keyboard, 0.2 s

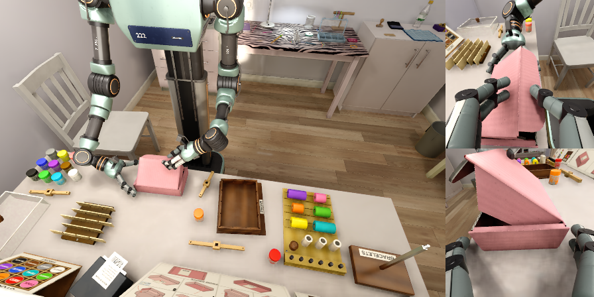R -351 794 545, 89 43 -10, -12 0 -99, 126, tips 0 -84 140, 12 83 142, -12 83 141. L -216 695 564, -84 54 3, 12 14 98, 30, tips 0 24 145, 12 -22 147, -12 -23 147. Base. Camera 817, 1 74 67, 100 -1 0

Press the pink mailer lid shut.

R> d11 s1 L> x1
